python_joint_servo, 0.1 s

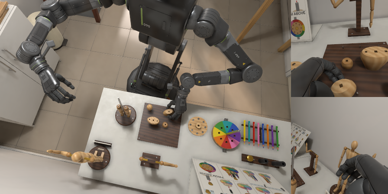R joints 73 54 -57 85 121 -57 -19, 535 -184 313, -6 56 -82, 68 62 38, 50, tips 15 14 125, 21 79 126, 4 80 125, -12 80 122, -27 82 109. L joints 8 63 -48 135 -1 -70 118, 350 237 29, 28 -36 -89, -79 -61 0, 34, tips 15 -23 124, 24 -72 125, 6 -73 125, -10 -40 59, -21 -40 53. Torso joints 321. Base. Camera 645 222 1033, -30 -14 -94, -43 90 0
right.servo_j([1.273, 0.942, -0.998, 1.487, 2.113, -0.997, -0.337])
right.gripper.move(0.050)
right.move_thumb(0.015, 0.014, 0.125)
right.move_index(0.021, 0.079, 0.126)
right.move_middle(0.004, 0.080, 0.125)
right.move_ring(-0.012, 0.080, 0.122)
right.move_little(-0.027, 0.082, 0.109)
left.servo_j([0.135, 1.101, -0.845, 2.354, -0.016, -1.226, 2.062])
left.gripper.move(0.034)
left.move_thumb(0.015, -0.023, 0.124)
left.move_index(0.024, -0.072, 0.125)
left.move_middle(0.006, -0.073, 0.125)
left.move_ring(-0.010, -0.040, 0.059)
left.move_little(-0.021, -0.040, 0.053)
torso.move(0.321)
base.move(0.000, 0.000, 0.000)

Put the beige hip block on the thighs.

right.move_middle(0.004, 0.080, 0.126)
left.servo_j([0.146, 1.113, -0.832, 2.380, 0.010, -1.247, 2.054])
left.gripper.move(0.020)
left.move_thumb(0.015, -0.028, 0.123)
left.move_index(0.024, -0.069, 0.124)
left.move_middle(0.006, -0.070, 0.124)
left.move_ring(-0.010, -0.041, 0.058)
left.move_little(-0.021, -0.041, 0.052)
